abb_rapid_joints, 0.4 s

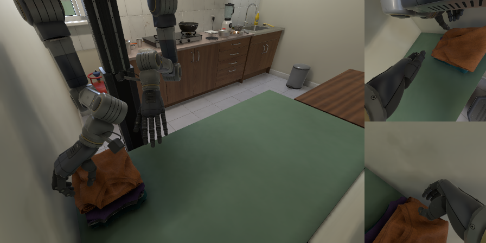R joints -14 17 4 86 -48 -100 82, 465 -286 933, 2 -15 -99, 12 -98 15, 30, tips 15 25 124, 21 69 125, 4 69 125, -12 70 122, -28 72 109. L joints 7 6 -51 111 -7 -79 18, 377 -28 962, 0 0 -100, -90 44 0, 30, tips 56 -104 74, 26 -143 97, 5 -154 102, -17 -145 97, -39 -121 88. Torso joints 708. Base. Camera 838 -180 1354, -67 42 -61, 54 84 -2
T_ROB_R: MoveAbsJ [-13.9,17.0,4.5,85.9,-47.9,-100.4,82.2], vmax, fine, tool0;
T_ROB_R: g_MoveTo 29.7;
T_ROB_R: Set_thumb [14.9,24.6,124.1];
T_ROB_R: Set_index [20.9,69.4,125.0];
T_ROB_R: Set_middle [3.7,69.1,125.3];
T_ROB_R: Set_ring [-12.3,70.0,121.6];
T_ROB_R: Set_little [-27.7,71.9,109.2];
T_ROB_L: MoveAbsJ [6.9,5.7,-50.6,110.5,-7.0,-78.8,18.1], vmax, fine, tool0;
T_ROB_L: g_MoveTo 29.6;
T_ROB_L: Set_thumb [55.6,-103.6,74.3];
T_ROB_L: Set_index [26.4,-143.0,97.0];
T_ROB_L: Set_middle [4.5,-153.5,101.9];
T_ROB_L: Set_ring [-17.4,-144.6,97.4];
T_ROB_L: Set_little [-39.4,-120.6,88.2];
Set_torso [708.4];
Set_base [0.0,0.0,0.0];

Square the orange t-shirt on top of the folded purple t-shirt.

T_ROB_R: MoveAbsJ [-13.8,17.8,5.1,84.4,-48.6,-102.4,84.9], vmax, fine, tool0;
T_ROB_R: Set_thumb [15.0,25.2,124.1];
T_ROB_R: Set_middle [3.7,69.2,125.2];
T_ROB_R: Set_ring [-12.2,70.3,121.6];
T_ROB_R: Set_little [-27.6,72.2,109.2];
T_ROB_L: g_MoveTo 29.3;
T_ROB_L: Set_index [26.3,-143.0,97.0];
T_ROB_L: Set_middle [4.0,-152.9,101.5];
T_ROB_L: Set_ring [-17.8,-144.3,97.3];
T_ROB_L: Set_little [-39.9,-122.8,85.2];
